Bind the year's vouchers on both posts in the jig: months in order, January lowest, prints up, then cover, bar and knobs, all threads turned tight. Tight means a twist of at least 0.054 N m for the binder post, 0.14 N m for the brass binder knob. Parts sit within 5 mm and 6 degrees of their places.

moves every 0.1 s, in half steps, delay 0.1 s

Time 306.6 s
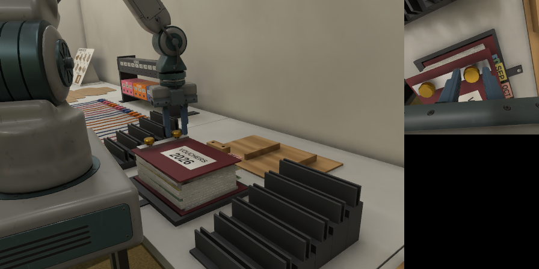C518 R480563448501600500591500542033e436433422

R500500500500388500500
R500500500500388500500
R500500500500390500500
R502500500500390500500
R500500498500390500500
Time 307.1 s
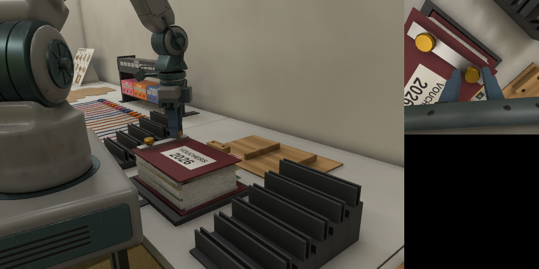C518 R480563449500600500509500600033e446430417

R500500500500390500500
R500500500498390502500e528496488
R500498500498390500500
R500498500500388500500
R500500498500388502500
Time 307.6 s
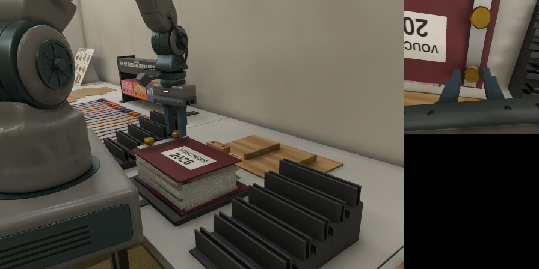C518 R480563449501600499419501558033e455429413

R500500500500390502500
R500500500500390500500
R500500500500390500500
R500500500500390500500
R500500500500390500500
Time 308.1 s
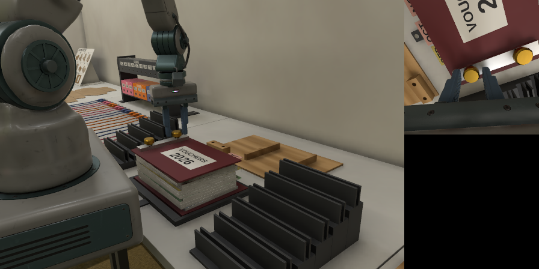C518 R480563449500600499409500459033e464428408

R498500498500390500500e528502486
R500500498500390502500
R500500500500390502500
R500500500500390500500
R500500500500388500500
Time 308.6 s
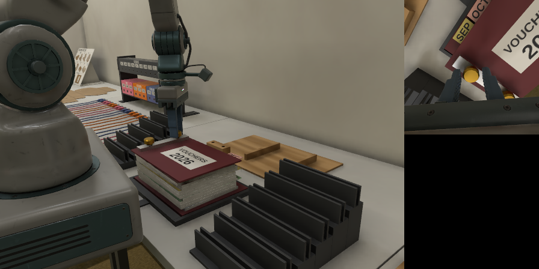C518 R480563449500600499490499401033e473429404

R500500500500388500500
R502500500500390500500e530510484
R500500498500390500500
R498500500500398502500
R500500500500436502500
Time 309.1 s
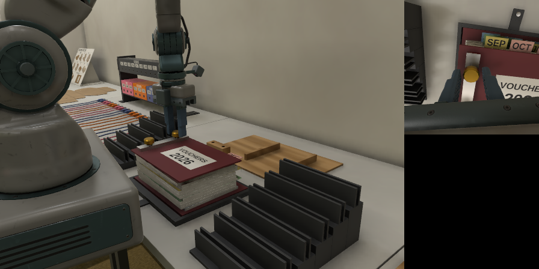C518 R480563449501600499581499441033e482432399

hold
hold
R500500498500500500467
hold
hold
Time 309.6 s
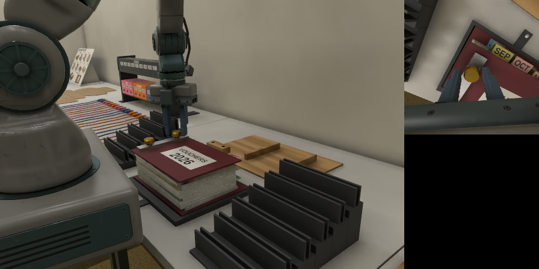C518 R480563448500600499594500467031e486433398

R500500500
R500500500500508500500
R500500500500546500500
R500500500500588500500
R500500500500608500500
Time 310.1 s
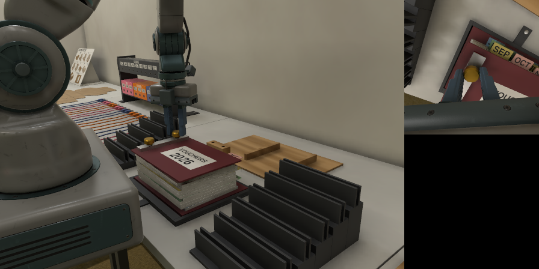C518 R480563448500600499589500454025e484433398

R500500500500612498500
R500500500500610498500
R500500500500610500500e459490521
R500500498500612500500
R500500498500612500500
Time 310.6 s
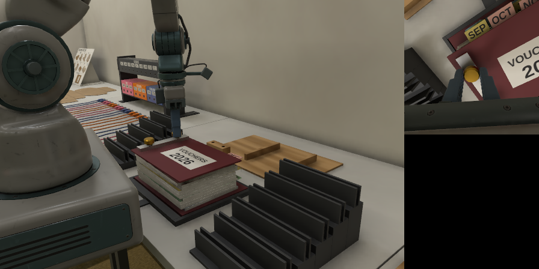C518 R480563449500600500506500400025e474430403

R500500498500610500500
R500500498498610500500
R500500498498610500500
R500500498500610500500
R500500498500610500500
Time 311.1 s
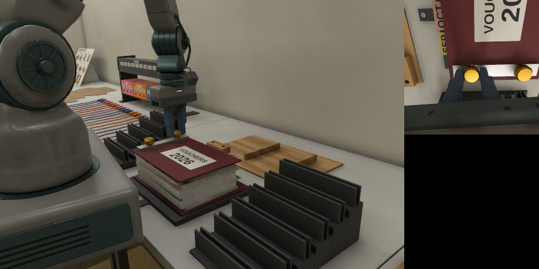C518 R480563449500600500417500445025e465428407

R500500498498612500500
R500500498498612500500
R500500498498610500500
R500500498498610500500
R500500498500610500500
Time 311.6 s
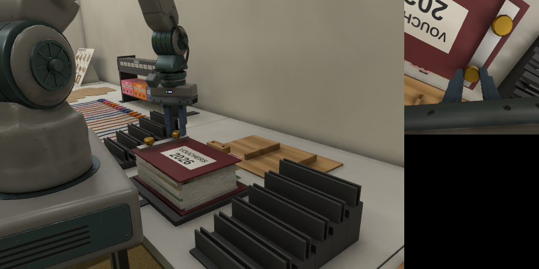C518 R480563449500600500410500545025e457428412

R498500498500610500500e459504521
R498500498498612500500
R498500498498612500500
R500500498500610500500
R500500498500610500500
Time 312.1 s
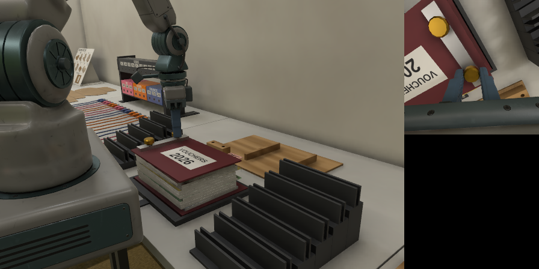C518 R481563449500600500494500600025e447430417

R498500498498610500500
R498500498498610500500
R498500498500612500500
R500500498500612500500
R500500498500612500500
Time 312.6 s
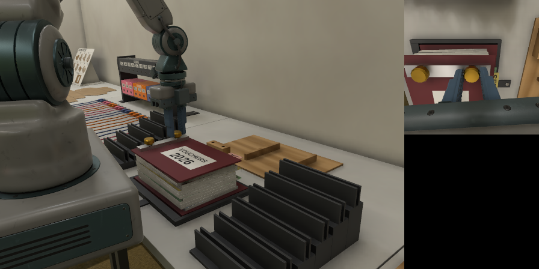C518 R480563449500600500583500556025e438433421

R498500500500614500500
R500500500500616500500e450528525
R500502500500614500500
R500502500498606500500
R500502498498568500500
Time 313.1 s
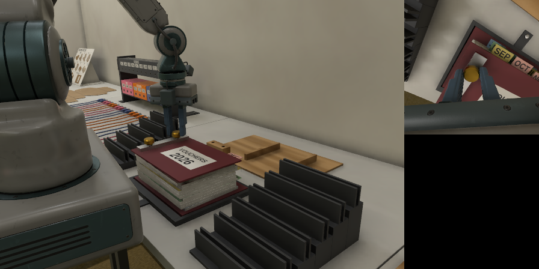C518 R480563449500600500591500458025e426439427

R500502500500526500500
hold
hold
R500502500500502500510
hold
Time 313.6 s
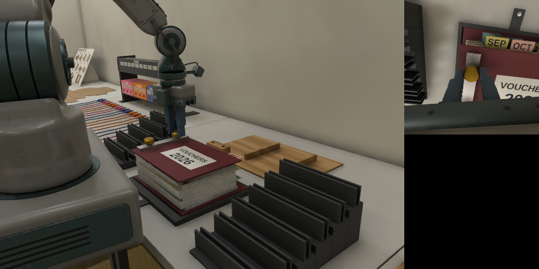C518 R480563449500600500574500433025e423441429

R500500498
hold
hold
hold
R500490500
